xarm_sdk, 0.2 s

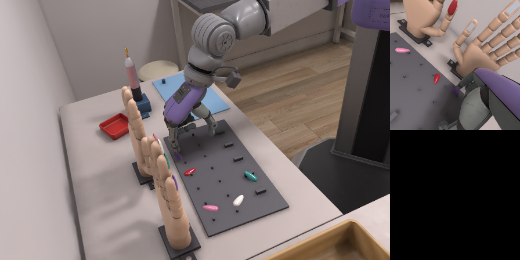R 666 -314 838, -14 10 -98, 81 -56 -17, 43, tips 15 5 121, 15 90 121, 7 36 87, -8 31 78, -18 32 70. Base. Camera 1126 35 1312, -64 -47 -61, -52 85 -11
arm.set_servo_cartesian([665.7, -313.9, 837.5, -170.0, -0.2, 55.0])
arm.set_gripper_position(389)
arm.move_thumb(15.4, 5.3, 120.5)
arm.move_index(15.0, 89.7, 121.0)
arm.move_middle(6.6, 36.2, 86.8)
arm.move_ring(-8.4, 31.4, 78.0)
arm.move_little(-18.2, 32.4, 70.1)
base.move(0.0, 0.0, 0.0)

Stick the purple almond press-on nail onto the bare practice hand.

arm.set_servo_cartesian([666.4, -313.9, 829.2, -170.0, -0.2, 55.0])
arm.set_gripper_position(386)
arm.move_thumb(15.5, 5.2, 120.5)
arm.move_index(15.7, 89.1, 121.0)
arm.move_middle(6.6, 36.2, 86.9)
arm.move_ring(-8.4, 31.2, 77.6)
arm.move_little(-17.7, 31.9, 70.9)
base.move(0.2, 0.1, 0.0)
